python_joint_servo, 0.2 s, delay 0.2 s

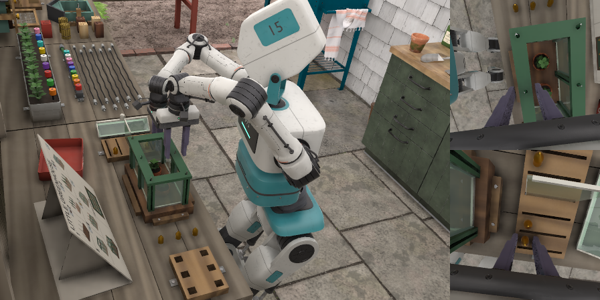R joints 112 56 -112 116 -81 81 -133, 405 -251 34, 0 0 -100, 17 -99 0, 34. L joints 142 1 -121 94 -35 69 -14, 374 -26 159, 0 0 -100, 99 17 0, 46. Torso joints 299. Base. Camera 614 1207 1079, -26 -77 -58, -96 24 11
right.servo_j([1.947, 0.985, -1.958, 2.030, -1.416, 1.419, -2.315])
right.gripper.move(0.034)
left.servo_j([2.477, 0.021, -2.116, 1.646, -0.616, 1.200, -0.238])
left.gripper.move(0.046)
torso.move(0.299)
base.move(0.000, 0.000, 0.000)

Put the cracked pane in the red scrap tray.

right.servo_j([1.946, 0.985, -1.958, 2.029, -1.416, 1.418, -2.316])
left.servo_j([2.477, 0.019, -2.115, 1.645, -0.615, 1.201, -0.237])
left.gripper.move(0.000)
